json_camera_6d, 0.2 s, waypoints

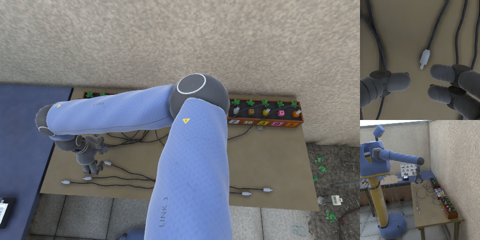R -352 169 865, 1 41 91, -9 91 -40, 23, tips 0 -23 159, 15 22 160, -15 22 160. Base. Camera 927, -1 -41 -91
{"arm": {"position": [-0.352, 0.169, 0.865], "rotation": [0.996, 0.076, -0.050, -0.090, 0.911, -0.404], "gripper": 0.023, "thumb": [0.000, -0.023, 0.159], "index": [0.015, 0.022, 0.160], "middle": [-0.015, 0.022, 0.160]}, "base": [0.000, 0.000, 0.000]}

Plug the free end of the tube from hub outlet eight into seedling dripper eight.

{"arm": {"position": [-0.339, 0.183, 0.880], "rotation": [0.984, 0.156, -0.084, -0.176, 0.900, -0.399], "gripper": 0.022, "thumb": [0.000, -0.023, 0.159], "index": [0.015, 0.022, 0.161], "middle": [-0.015, 0.021, 0.160]}, "base": [0.000, 0.000, 0.000]}
